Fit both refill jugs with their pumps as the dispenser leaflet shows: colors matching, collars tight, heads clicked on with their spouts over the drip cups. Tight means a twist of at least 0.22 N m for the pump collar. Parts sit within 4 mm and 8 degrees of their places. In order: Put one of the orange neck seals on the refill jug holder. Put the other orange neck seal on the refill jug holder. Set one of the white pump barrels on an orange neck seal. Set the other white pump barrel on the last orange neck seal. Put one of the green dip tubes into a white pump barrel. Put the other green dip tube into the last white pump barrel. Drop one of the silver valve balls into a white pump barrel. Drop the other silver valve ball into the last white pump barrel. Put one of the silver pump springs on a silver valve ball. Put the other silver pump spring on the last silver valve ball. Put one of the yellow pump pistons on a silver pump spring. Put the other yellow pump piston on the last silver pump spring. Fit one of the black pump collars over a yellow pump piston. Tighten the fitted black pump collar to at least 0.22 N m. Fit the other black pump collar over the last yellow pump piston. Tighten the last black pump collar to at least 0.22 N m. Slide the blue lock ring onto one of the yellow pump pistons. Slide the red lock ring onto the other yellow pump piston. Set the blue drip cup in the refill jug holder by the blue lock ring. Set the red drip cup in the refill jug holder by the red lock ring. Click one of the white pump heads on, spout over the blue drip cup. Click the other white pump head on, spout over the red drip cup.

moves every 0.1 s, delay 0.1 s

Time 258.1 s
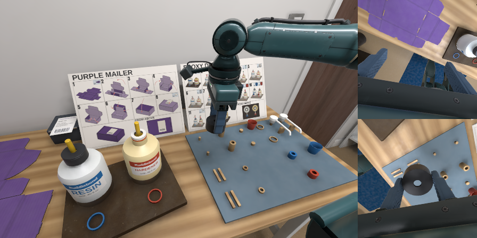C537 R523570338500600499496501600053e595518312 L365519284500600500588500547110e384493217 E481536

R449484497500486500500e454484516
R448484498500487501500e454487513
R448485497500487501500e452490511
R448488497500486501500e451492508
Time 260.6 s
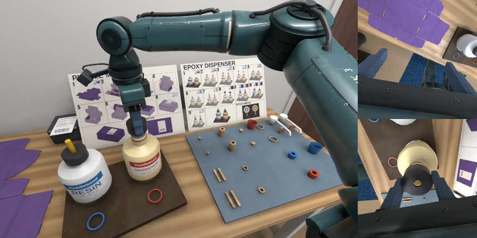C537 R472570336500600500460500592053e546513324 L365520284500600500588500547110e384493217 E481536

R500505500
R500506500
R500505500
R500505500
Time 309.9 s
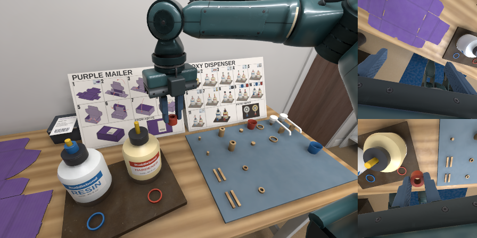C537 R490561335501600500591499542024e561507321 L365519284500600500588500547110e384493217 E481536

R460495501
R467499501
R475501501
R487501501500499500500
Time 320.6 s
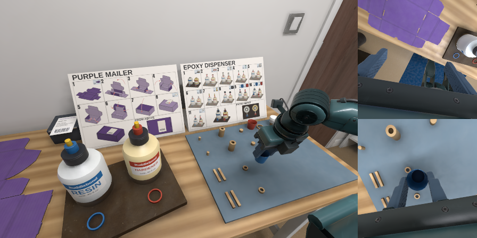C537 R561598335496596526598499519037e625543281 L365519284500600500588500547110e384493217 E481536

R449493483500496500500e478473543
R449492483500497500500e470469546
R449492483499497501500e463470545
R449493482499497501500e457471543
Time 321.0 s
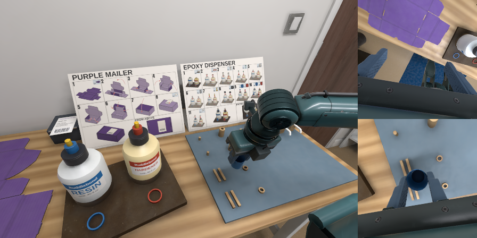C537 R538594327495597526597499524037e612530301 L365519284500600500588500547110e384493217 E481536

R449493482500497501500e451472540
R449493483500496500500e446475536
R448493483500496500500e443479532
R448493483500497501500e441482525
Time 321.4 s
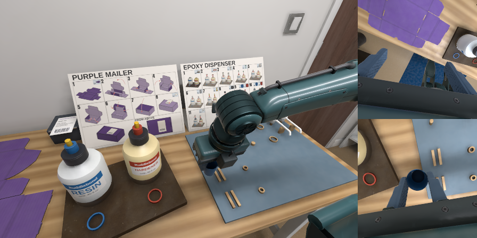C537 R516591319493597525596499529037e588518317 L365519284500600500588500547110e384493217 E481536

R449494483500497501500e441485519
R449495483499496501500e440489513
R448496483499496501500
R448497483500497501500
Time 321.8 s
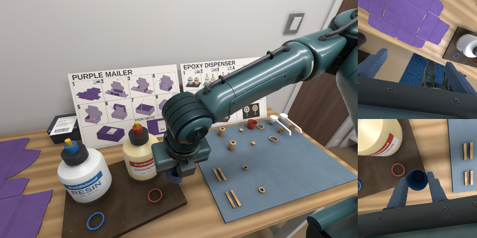C537 R496589313492597524594499533037e568514323 L365519284500600500588500547110e384493217 E481536

R448498483500497501500
R449499482500496500500
R449500482500496500500e446500492
R448501483500497501500e449501489
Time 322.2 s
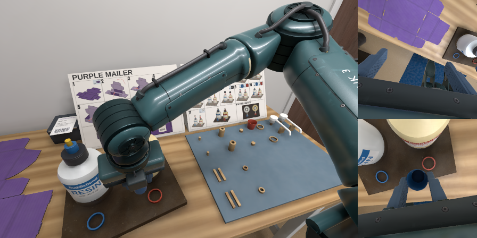C537 R470588304491597524592499539037e536513322 L365519284500600500588500547110e384493217 E481536

R449503483500497501500e452505487
R453509485500497501500e456510486
R467522490
R482533495
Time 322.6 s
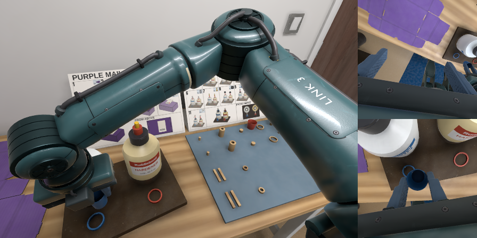C537 R449591297489597523591500542037e517517317 L365519284500600500588500547110e384493217 E481536

R493533499
R499526501
R500514501
hold
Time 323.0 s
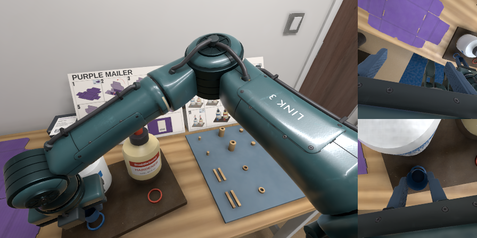C537 R446603296489597523591500542037e514523317 L365519284500600500588500547110e384493217 E481536

R501500500
R501500500
R500501500
R499502499500500499500
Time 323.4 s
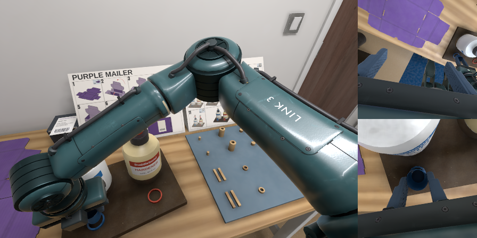C537 R446604296489597523591500542037e514524317 L365519284500600500588500547110e384493217 E481536

R499504498
R500505499
R500506500
R500506500
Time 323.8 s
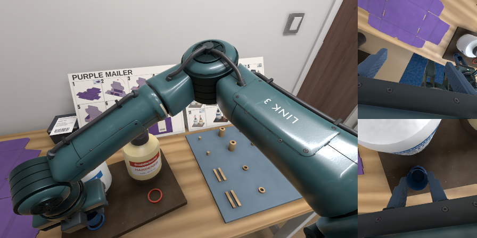C537 R446606295490597523591500542037e513525317 L365519284500600500588500547110e384493217 E481536

R500505500
R500504500
R499504500
R499503500
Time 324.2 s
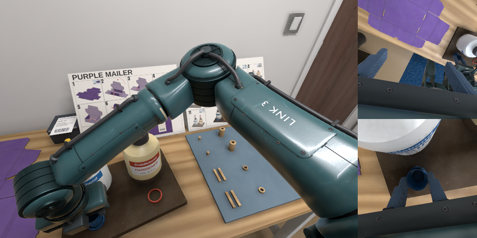C537 R446608295490597523591500542037e512526317 L365519284500600500588500547110e384493217 E481536

R500503500
R501504500
R501505500
R500504500
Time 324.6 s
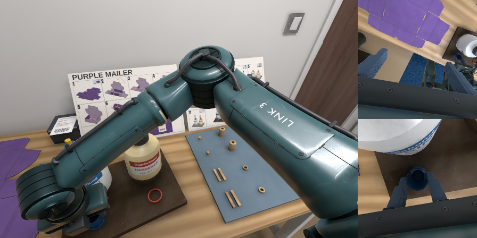C537 R446610295490597523591500542037e512527317 L365519284500600500588500547110e384493217 E481536

R500500500
hold
hold
hold
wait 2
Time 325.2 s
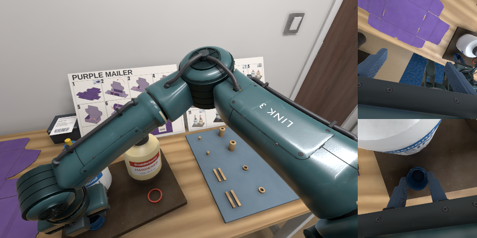C537 R446610295490597523590500543037e512527317 L365519284500600500588500547110e384493217 E481536

R500500500500500500513
hold
hold
hold
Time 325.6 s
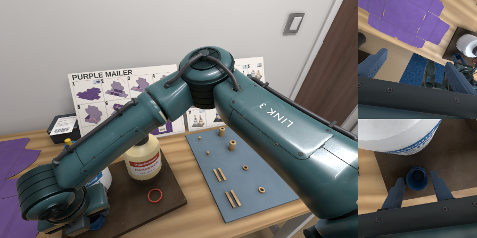C537 R446610295490597523591500543050e512527317 L365519284500600500588500547110e384493217 E481536

R500498500
R500486500
R500472500
R501460500
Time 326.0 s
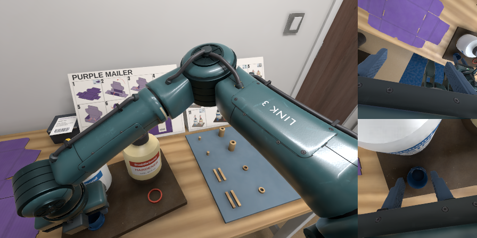C537 R446604295490597523590500543050e513524317 L365519284500600500588500547110e384493217 E481536

R505454503
R518459511500501499500e524475504
R532468519500502499500
R540477524500503500500
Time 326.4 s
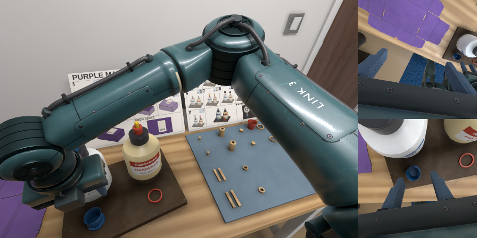C537 R452588299490597523591499542050e520517318 L365519284500600500588500547110e384493217 E481536

R544484526500503500500
R546488527500503500500
R547490528500503500500e554495505
R547494529500503499500
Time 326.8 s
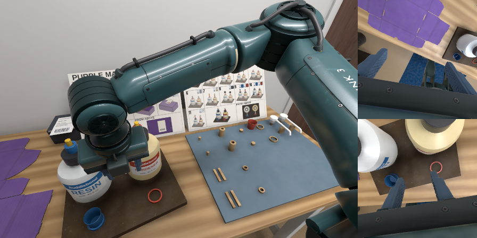C537 R474580312490597524593500537050e548512324 L365519284500600500588500547110e384493217 E481536

R547497529500503499500
R547501528500503499500
R547504528500503500503
R546508528500504500500e550511490
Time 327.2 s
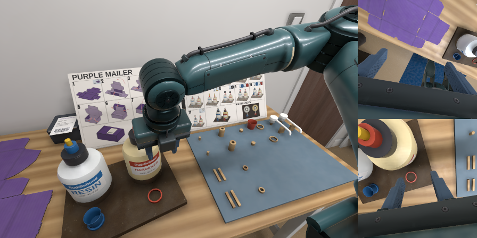C537 R494580324492597524594500533050e572516323 L365519284500600500588500547110e384493217 E481536

R546510528e547510486
R546511527501503499500e544515485
R546512527501503499500e542518483
R546513528500503500500e539517480
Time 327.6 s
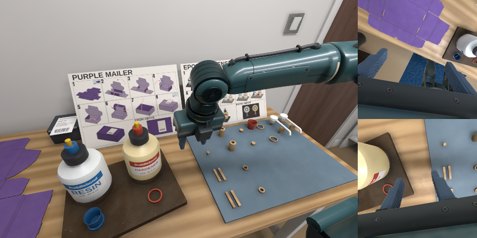C537 R515585336493597525596499529053e592522316 L365519284500600500588500547110e384493217 E481536

R545512528500503500500
R545512528500504500500
R546512527
R546512528501503499500
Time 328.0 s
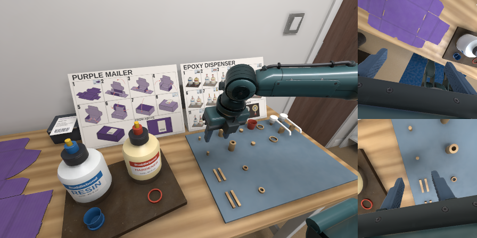C537 R532590347494597525597500525053e604528309 L365519284500600500588500547110e384493217 E481536

R545513528501503499500
R545513528500503500500
R545513527500503500500
R546512527501503500500e510505487
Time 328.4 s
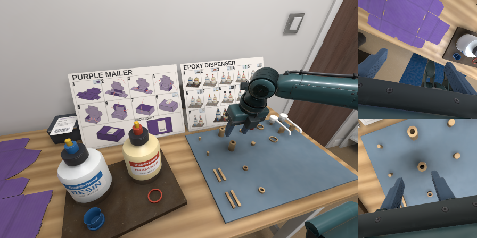C537 R555597360496597525598499520053e614536299 L365519284500600500588500547110e384493217 E481536

R545512527501503500500
R541512526
R537512523
R530510518500501500500
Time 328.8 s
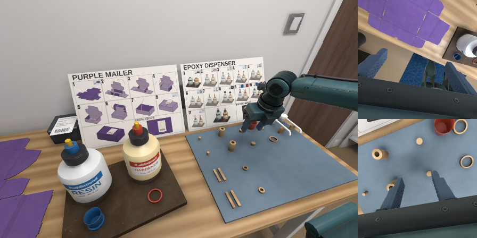C537 R571602370496597525598499518053e616537296 L365519284500600500588500547110e384493217 E481536

R522507514
R512503507
R503501502
hold
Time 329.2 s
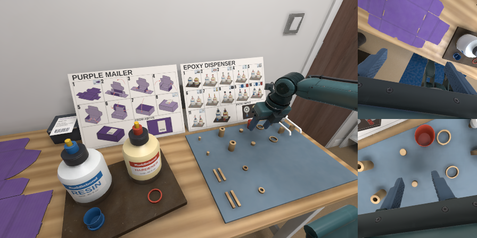C537 R579604375496597525599499517053e617538296 L365519284500600500588500547110e384493217 E481536

hold
hold
hold
B503495502
B508487506
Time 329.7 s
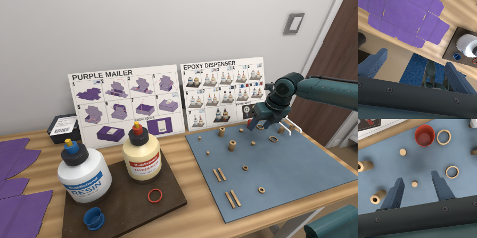C537 R579604375496597526599499517053e617538296 L365519284500600500588500547110e384493217 E481536

B513479510
R501502501500500500500 B516474512
B516473513
R500500500 B514476512
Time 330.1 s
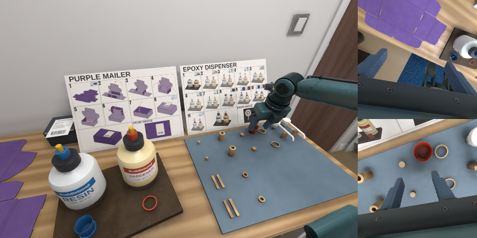C537 R579604375497597526599499517053e617538296 L365519284500600500588500547110e384493217 E481536

B511483509
B506491504
hold
hold
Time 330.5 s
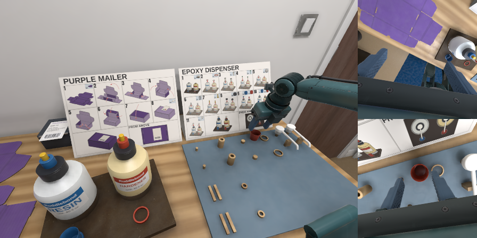C537 R579604375497597526599499517053e616538296 L365519284500600500588500547110e384493216 E481537

hold
hold
hold
hold
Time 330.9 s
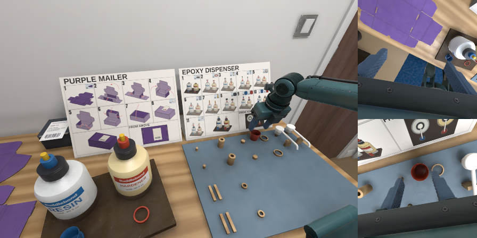C537 R579604375497597526599499517053e617538296 L365519284500600500588500547110e384493217 E481536

R502510501501500500500
R504519503502500500500
R503520504
R500516504501500500500
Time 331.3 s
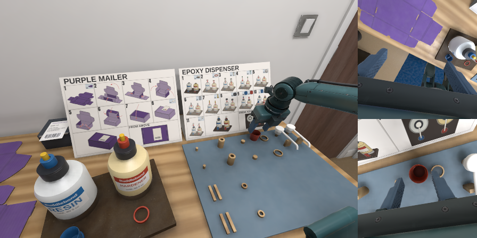C537 R580608376497596527599499517053e617539296 L365519284500600500588500547110e384493217 E481536

R500510503
R500505501
hold
hold
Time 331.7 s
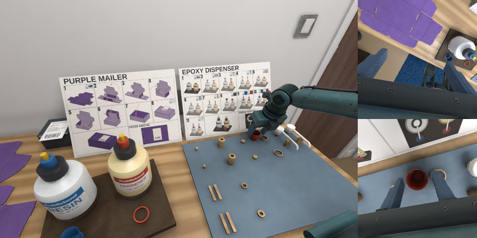C537 R580613377497596528599499517053e615540298 L365519284500600500588500547110e384493217 E481536

R500500500500500500482
hold
hold
hold
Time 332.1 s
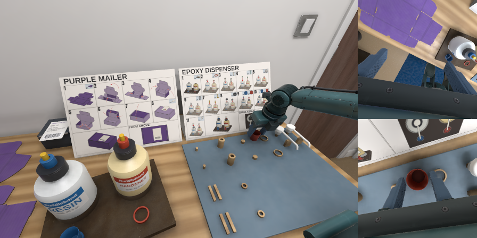C537 R580613377497596528599499517039e615540298 L365519284500600500588500547110e384493217 E481536

hold
hold
R500500500500500500495
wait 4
R497489498
R491477494
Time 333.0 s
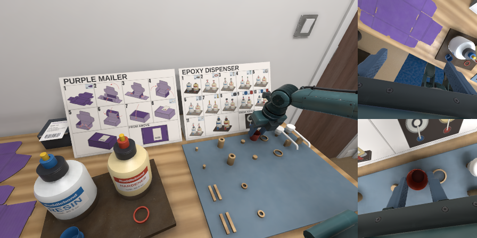C537 R580613377497596528599498517038e616540298 L365519284500600500588500547110e384493217 E481536

R480476485500499500500
R468482476499498500500
R462485472499497500500
R460486469499497500500
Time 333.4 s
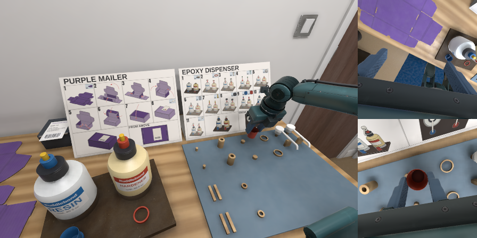C537 R569603369496596528598499519038e617539295 L365519284500600500588500547110e384493217 E481536

R458488469500497500500e497494504
R458489469e494491508
R458491469499498500500
R458492468498497501500
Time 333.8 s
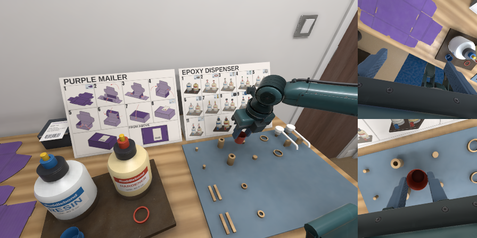C537 R554599357495596528598498522038e616537297 L365520284500600500588500547110e384493217 E481536

R457492468499497501500
R457492469499497500500
R458492469499497500500e475485523
R457492469499497500500
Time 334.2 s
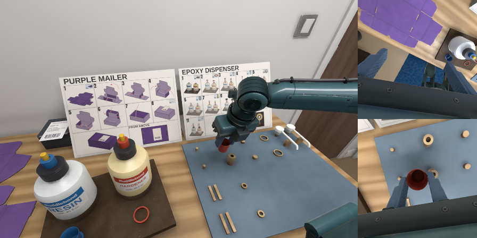C537 R532594342494596526596499527038e606531308 L365519284500600500588500547110e384493217 E481536

R458492469
R458493469500498500500
R458493469500497501500e458484522
R457493469499497501500
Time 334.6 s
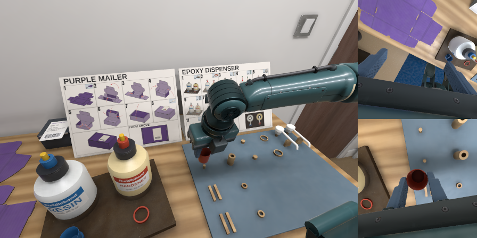C537 R514591328493596526595499530038e589524318 L365519284500600500588500547110e384493217 E481536

R457494469499497500500
R457495469499497500500
R457497469499497501500
R457500468e443492507
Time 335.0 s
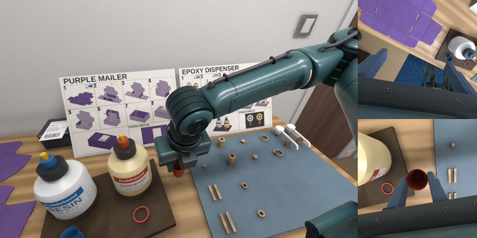C537 R497588316492597525594499533038e572520324 L365519284500600500588500547110e384493217 E481536

R458505469500498501500e442494503
R461510471500497500500
R473523480
R486533490500499501500
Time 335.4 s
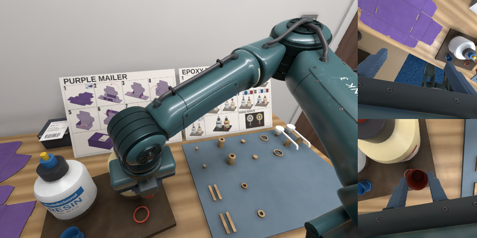C537 R479591303491597524593500537038e547518326 L365519284500600500588500547110e384493217 E481536

R495533497
R499525499
R500514500
hold
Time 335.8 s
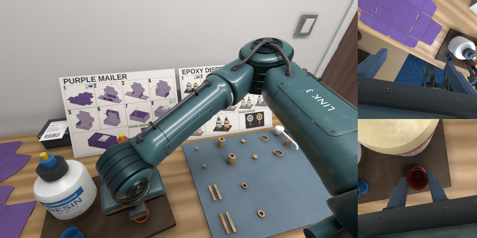C537 R475603300490597524593500537038e539526327 L365519284500600500588500547110e384493217 E481536

hold
R500500500
hold
R499502499500500499500
R498504499
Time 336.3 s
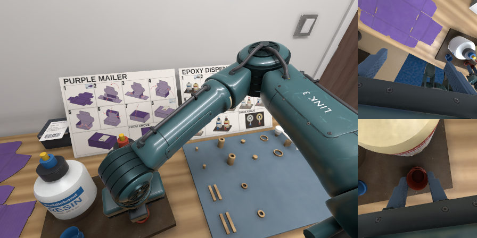C537 R475605300490597524593500537038e539527327 L365519284500600500588500547110e384493217 E481536

R499505500
R500505500
R500505500
R500506500
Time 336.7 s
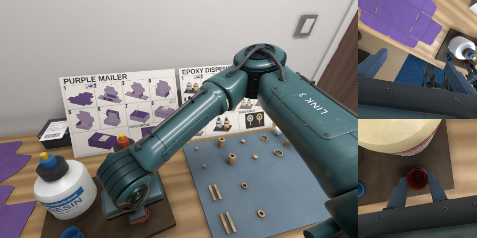C537 R475607300491597524593500537038e537528327 L365519284500600500588500547110e384493217 E481536

R500505500
R500504500
R500503500
R500503500
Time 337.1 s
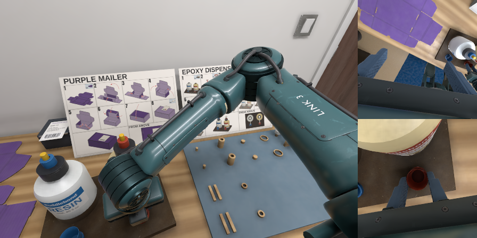C537 R475609300491597524593500537038e537530327 L365519284500600500588500547110e384493217 E481536

R500503500
R500504500
hold
R500500500
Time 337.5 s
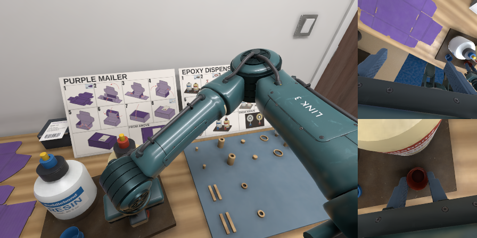C537 R475610300491597524593500537038e537530327 L365519284500600500588500547110e384493217 E481536

hold
hold
hold
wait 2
R500500500500500500512
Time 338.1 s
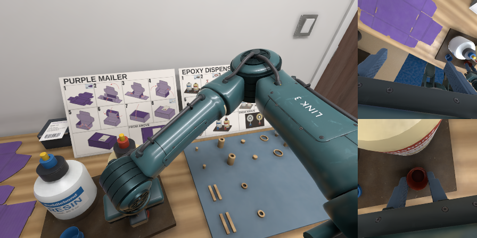C537 R475610299491597524593500537038e537530327 L365519284500600500588500547110e384493217 E481536

hold
hold
hold
R500492500
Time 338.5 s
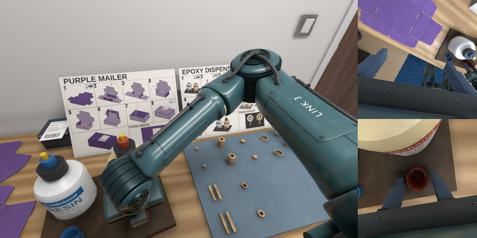C537 R475610299491597524593500537050e537530327 L365519284500600500588500547110e384493217 E481536

R500479500
R500466500
R502457501
R512460507499500499500
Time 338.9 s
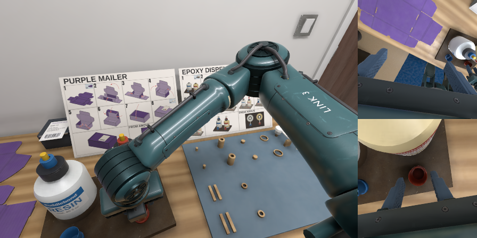C537 R475599300490597524593500537050e540523327 L365519284500600500588500547110e384493217 E481536

R529473516498501499500e541485499
R541486523498502499500
R545495526498501499500
R546501527498501499497
